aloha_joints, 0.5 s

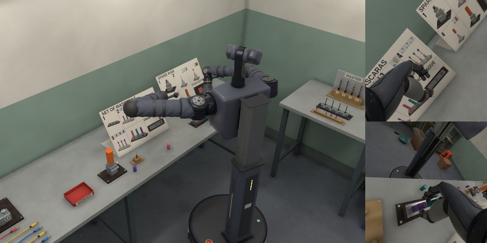R joints 77 21 -95 56 118 -96 -124, 526 -135 99, -1 2 -100, -92 38 2, 26, tips 15 27 124, 24 67 125, 7 67 125, -10 41 66, -22 40 59. L joints 104 72 -123 129 43 -56 75, 468 281 169, 0 -1 -100, -100 0 0, 31, tips 15 -24 125, 24 -70 125, 7 -70 125, -10 -41 66, -22 -39 60. Torso joints 725. Base. Camera -1287 996 1494, 72 -36 -59, -45 -89 0
[1.822, 1.250, -2.154, 2.249, 0.758, -0.978, 1.306, 0.32, 0.015, -0.024, 0.125, 0.024, -0.070, 0.125, 0.007, -0.070, 0.125, -0.010, -0.041, 0.066, -0.022, -0.039, 0.060, 1.347, 0.367, -1.663, 0.977, 2.054, -1.673, -2.168, 0.27, 0.015, 0.027, 0.124, 0.024, 0.067, 0.125, 0.007, 0.067, 0.125, -0.010, 0.041, 0.066, -0.022, 0.040, 0.059, 0.725, 0.000, 0.000, 0.000]

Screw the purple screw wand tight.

[1.822, 1.251, -2.154, 2.249, 0.758, -0.976, 1.304, 0.32, 0.014, -0.024, 0.125, 0.024, -0.070, 0.125, 0.007, -0.070, 0.125, -0.010, -0.040, 0.065, -0.021, -0.039, 0.060, 1.356, 0.343, -1.679, 0.957, 2.033, -1.702, -2.210, 0.27, 0.015, 0.027, 0.124, 0.024, 0.068, 0.125, 0.007, 0.067, 0.125, -0.010, 0.041, 0.065, -0.022, 0.040, 0.059, 0.725, 0.000, 0.000, 0.000]
